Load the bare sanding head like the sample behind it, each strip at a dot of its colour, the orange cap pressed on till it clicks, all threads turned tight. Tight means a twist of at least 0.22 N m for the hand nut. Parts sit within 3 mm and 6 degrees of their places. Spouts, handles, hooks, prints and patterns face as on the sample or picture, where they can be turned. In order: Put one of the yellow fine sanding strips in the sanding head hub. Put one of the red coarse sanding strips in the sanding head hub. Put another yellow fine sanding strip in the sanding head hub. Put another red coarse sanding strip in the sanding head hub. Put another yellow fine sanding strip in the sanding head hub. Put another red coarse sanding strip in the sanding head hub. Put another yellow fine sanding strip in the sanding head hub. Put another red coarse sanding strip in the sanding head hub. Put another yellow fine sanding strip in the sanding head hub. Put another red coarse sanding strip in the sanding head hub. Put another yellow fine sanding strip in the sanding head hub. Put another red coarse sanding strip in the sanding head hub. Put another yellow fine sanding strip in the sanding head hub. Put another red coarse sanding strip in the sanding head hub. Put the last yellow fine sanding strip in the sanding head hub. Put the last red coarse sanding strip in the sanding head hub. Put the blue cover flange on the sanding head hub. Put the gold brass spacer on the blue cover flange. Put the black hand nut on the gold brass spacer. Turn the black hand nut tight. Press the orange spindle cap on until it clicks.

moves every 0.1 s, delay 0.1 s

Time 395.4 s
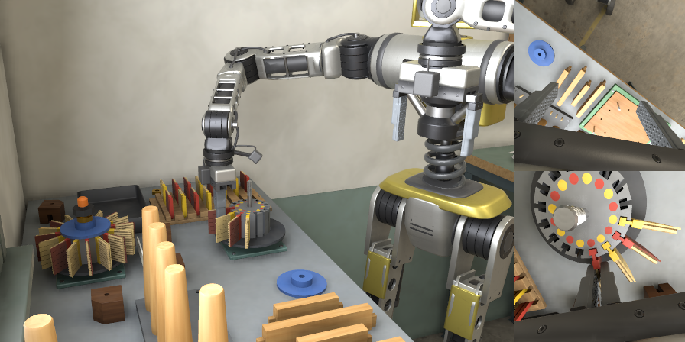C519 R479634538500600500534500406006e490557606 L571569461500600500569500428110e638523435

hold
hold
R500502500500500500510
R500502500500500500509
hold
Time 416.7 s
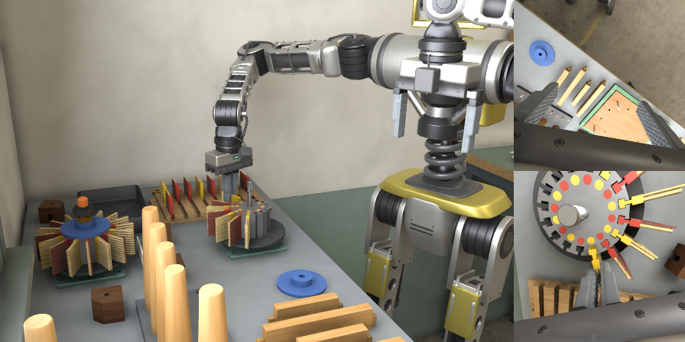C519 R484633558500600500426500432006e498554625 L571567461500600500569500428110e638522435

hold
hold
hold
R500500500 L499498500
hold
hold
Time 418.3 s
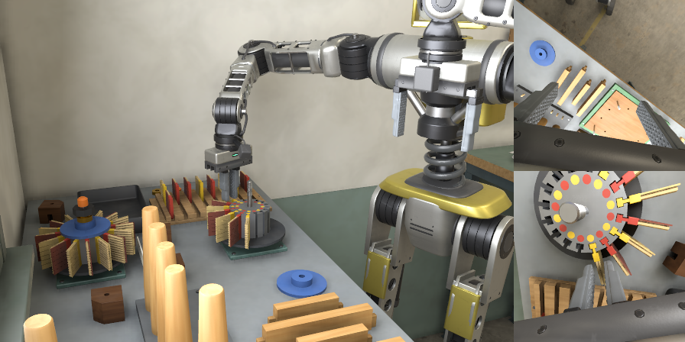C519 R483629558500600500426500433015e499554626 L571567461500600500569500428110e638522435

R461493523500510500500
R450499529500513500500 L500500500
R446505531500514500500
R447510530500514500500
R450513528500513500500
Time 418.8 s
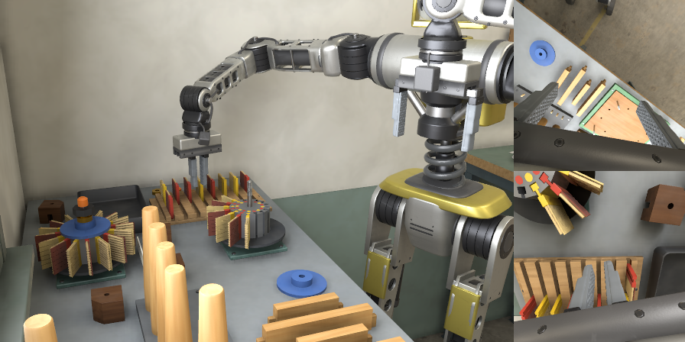C519 R460626571500600500414500449015e500552628 L571567461500600500569500428110e638522435

R458515524501511501500
R473516516501507501500
R486513508500504501500
R495507502
hold
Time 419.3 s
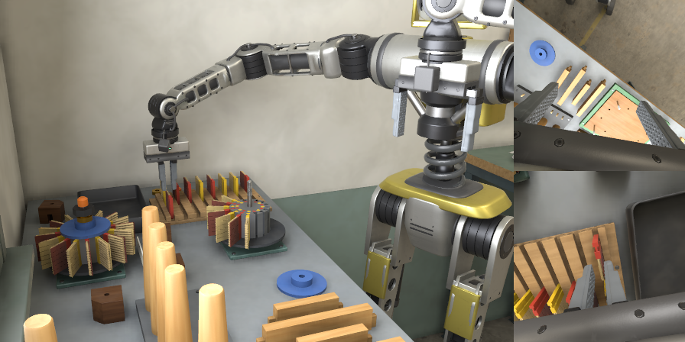C519 R442634581500600500406500465015e497556622 L571567461500600500569500428110e638522435

hold
R500500500
R500501500
R501503500
R501507500500500499500
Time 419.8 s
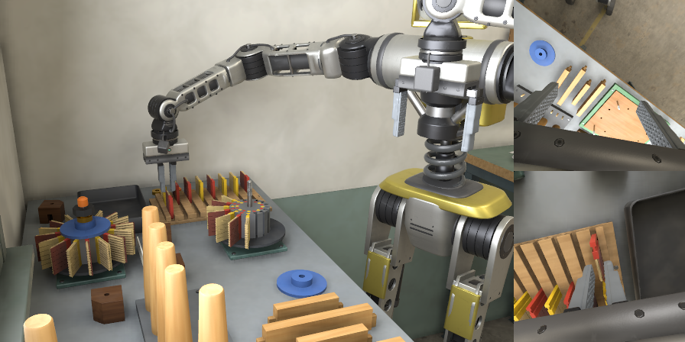C519 R441634582500600500406500466015e497556622 L571567461500600500569500428110e638522435

R500513500
R500516500
R501512500
R500507500
R500503500
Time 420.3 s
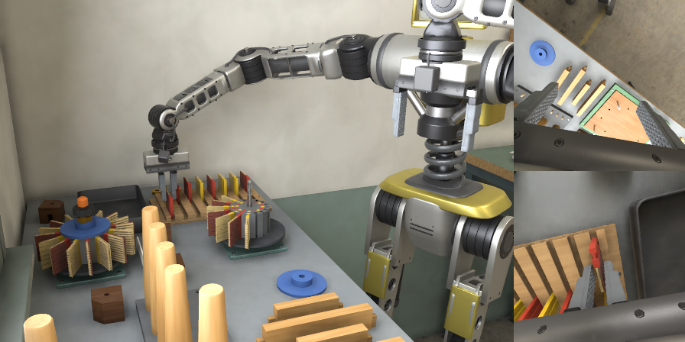C519 R442641581501600500406500466015e496558620 L571567461500600500569500428110e638522435

R500501500500500500485
hold
hold
hold
R500494500
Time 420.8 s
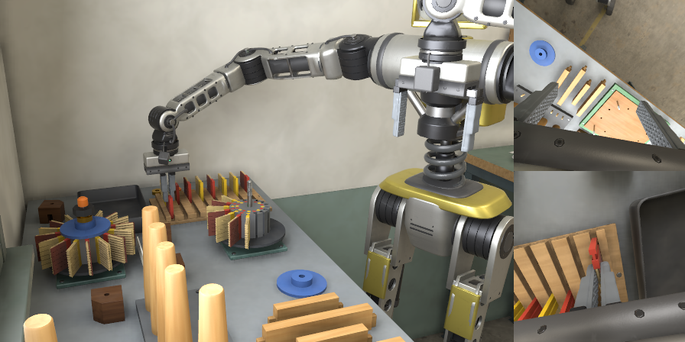C519 R442641582501600500406500466006e496558620 L571567461500600500569500428110e638522435

R500481500
R501471499
R504469498
R512470495
R528472489
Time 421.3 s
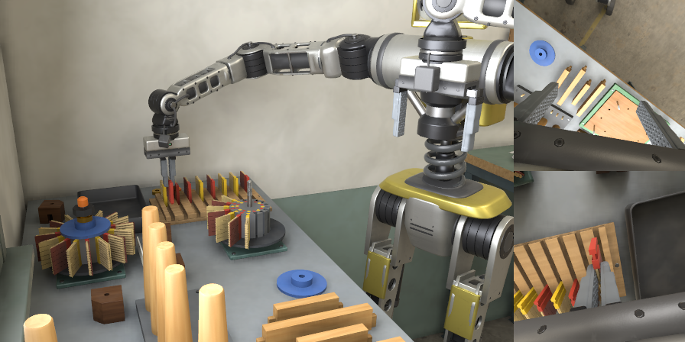C519 R443629581500600500406500466006e497555623 L571567461500600500569500428110e638522435

R542476482
R550481479
R553485477
R555488477
R554492477
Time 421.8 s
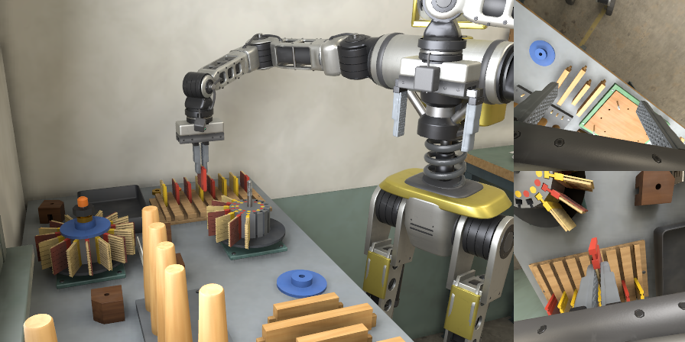C519 R468617570500600500406500465006e503551632 L571567461500600500569500428110e638522435

R550497479
R541502482
R527507488
R513508494
R505505498
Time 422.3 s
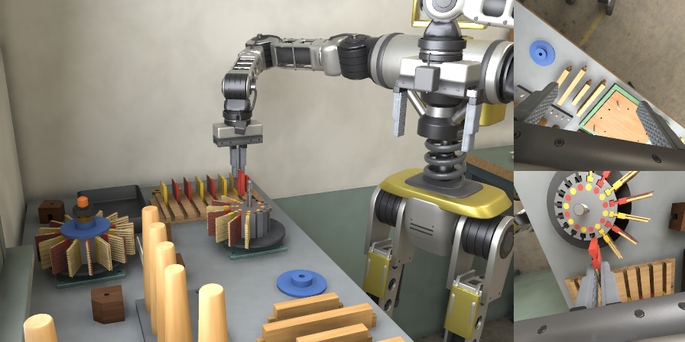C519 R489617562500600500406500465006e503551632 L571567461500600500569500428110e638522435

hold
hold
R499502500 L500498500
R499506500501501500500
R499510500 L500499500
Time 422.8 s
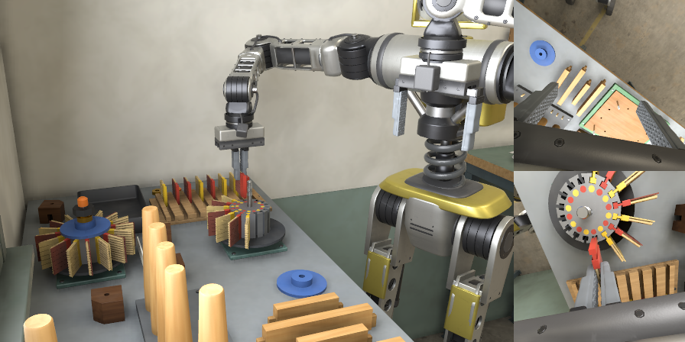C519 R490619562501600500406500466006e503551632 L571566461500600500569500428110e638522435

R499513500
R500520500
R500526501
R500525500
R500521501
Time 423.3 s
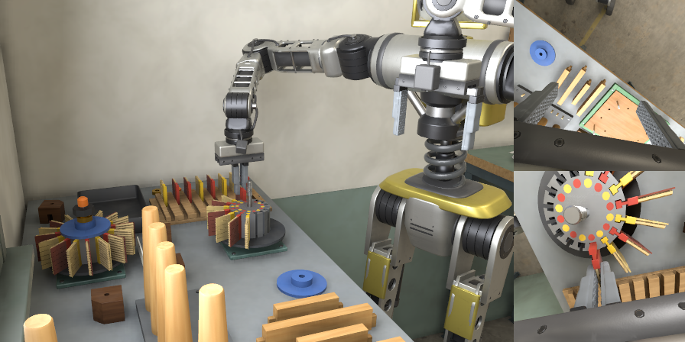C519 R490629561501600500406501466006e502553630 L571566461500600500569500428110e638522436

R500514501
R499508501
hold
hold
hold
R500501501500500500510
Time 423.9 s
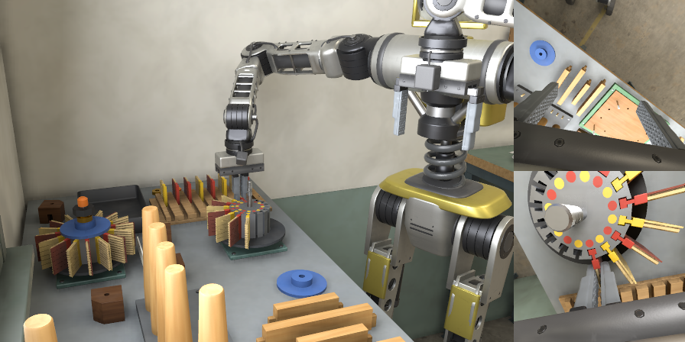C519 R490635561501600500406501466006e501555628 L571566461500600500569500428110e638522436

R500501501500500500509
hold
hold
R500494499
R500483499
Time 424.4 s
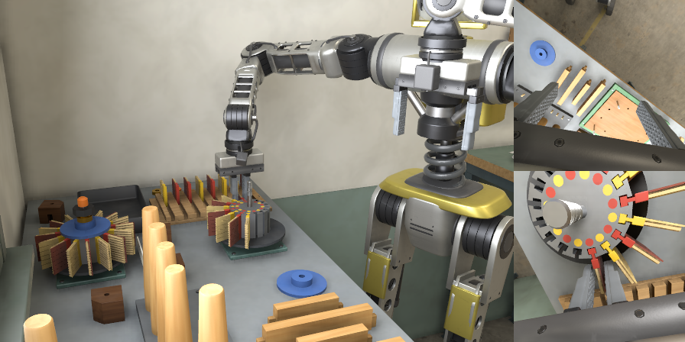C519 R490635562501600500406501466015e501555628 L571566461500600500569500428110e638522436

R499478505
R498481514
R496486528
R495492545
R494498555
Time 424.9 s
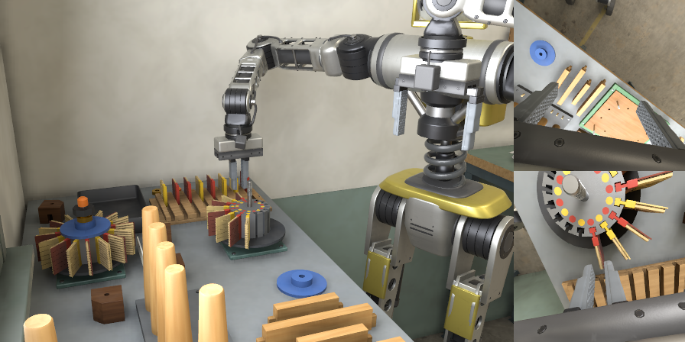C519 R489626568500600500406501466015e506550635 L571566461500600500569500428110e638522436

R493502559
R492505559e535482524
R492508559e532486519
R493510557e527487514
R494512554e520489509
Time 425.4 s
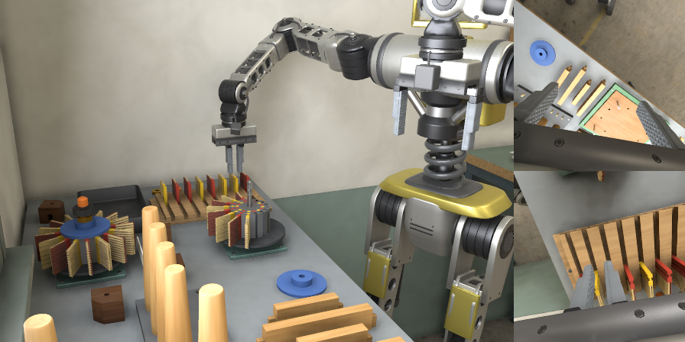C519 R484627600501600500406501466015e525539650 L571566461500600500569500428110e638522436

R495513543e512494505
R497513526
R498510512
R499505504
hold
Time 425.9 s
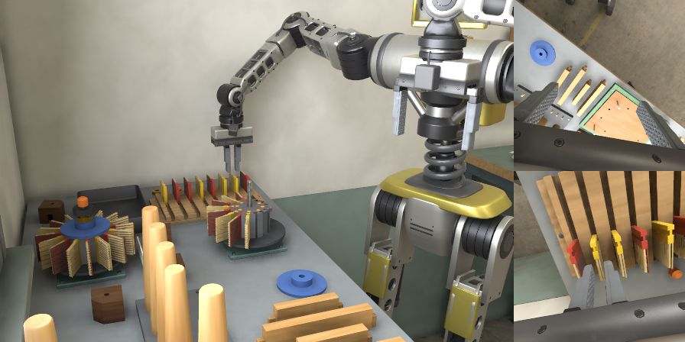C519 R482634619501600500406501466015e530537652 L571566461500600500569500428110e638522436

R500500500500500501500
hold
hold
R501502500
R501506499
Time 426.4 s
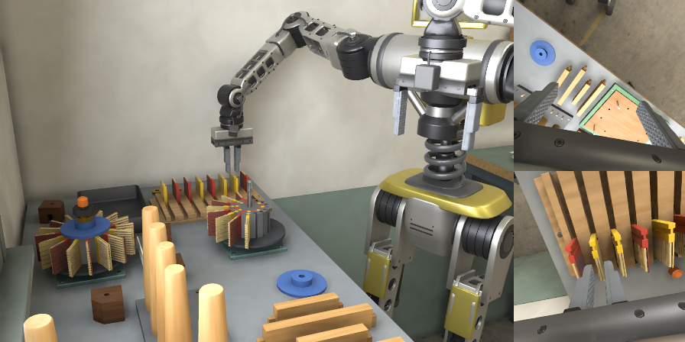C519 R482634620500600500406500466015e530537652 L571566461500600500569500428110e638522436

R501512499
R500516500
R500513500
R500508500
hold
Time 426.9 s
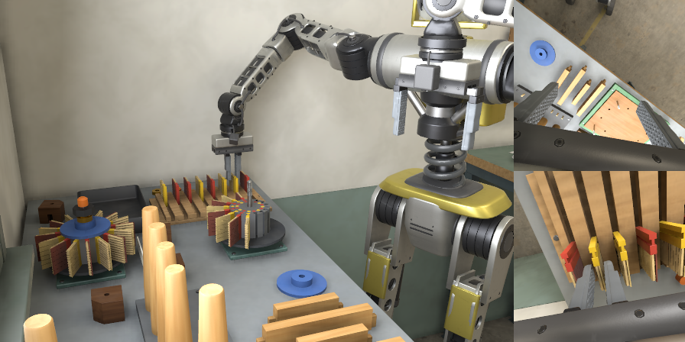C519 R482640619500600500406500466015e527538651 L571566461500600500569500428110e638522436

R500501500500500500485
hold
hold
hold
R500498500
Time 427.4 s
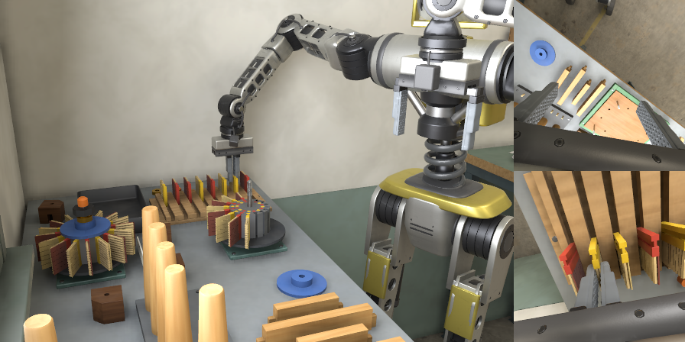C519 R482641619500600500406500466006e527538651 L571566461500600500569500428110e638522436

R500487500
R500475500
R501471498
R502472493500501499500e513495505
R504474481500503499500e507500503
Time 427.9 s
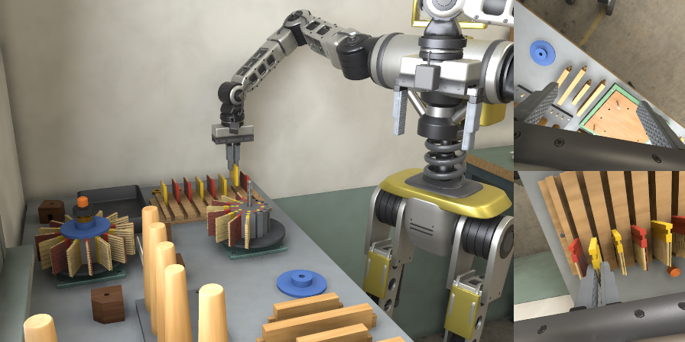C519 R482630619500600500406500466006e531535652 L571566461500600500569500428110e638522436

R508476467500506500500
R511480456500509500500
R513484449500510500500
R513488446500511500500
R513490446500511500500
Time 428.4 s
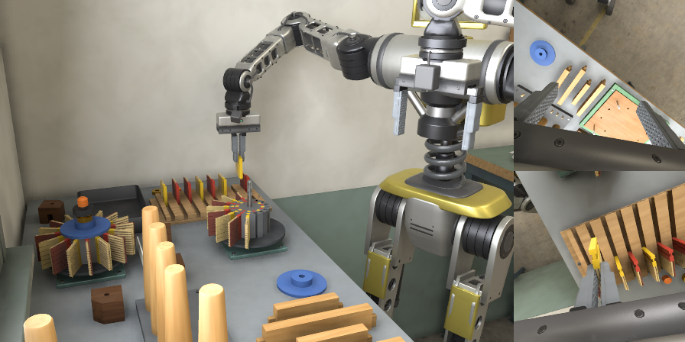C519 R488619597500600500402500480006e529536652 L571566461500600500569500428110e638522436

R514492446500511499500
R514494446500511500500
R512498450499510500500
R510501458499509500500
R507505473500506500500
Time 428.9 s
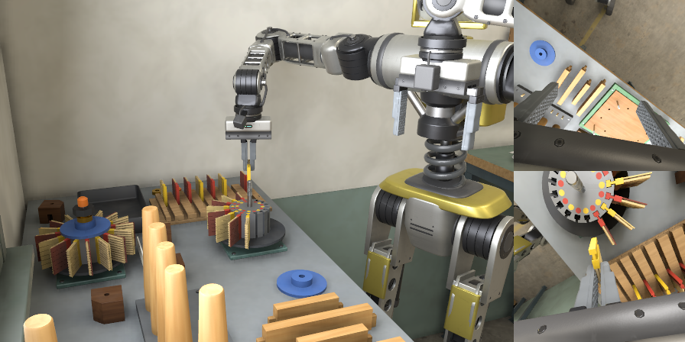C519 R495616568500600500400500500006e510547640 L571566461500600500569500428110e638522436

R504508486500503500500
R501506495
hold
hold
R500502500
R500506500500501500500
